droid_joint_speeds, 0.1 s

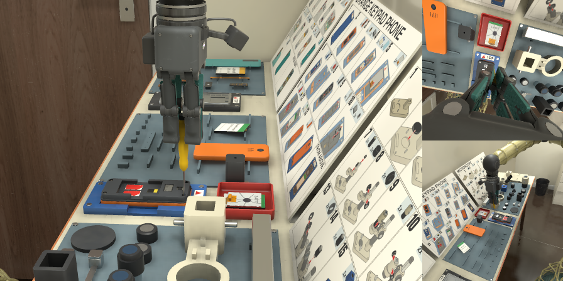R joints 95 49 79 118 -90 -82 73, 639 -157 124, -1 0 -100, -7 -100 0, 6. Torso joints 677. Base. Camera 726 -852 404, -7 92 -39, 100 7 0

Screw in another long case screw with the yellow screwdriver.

[-0.10, -0.06, -0.04, -0.03, -0.11, 0.01, 1.97, 1.00, 0.078, 0.000, 0.000, 0.00]
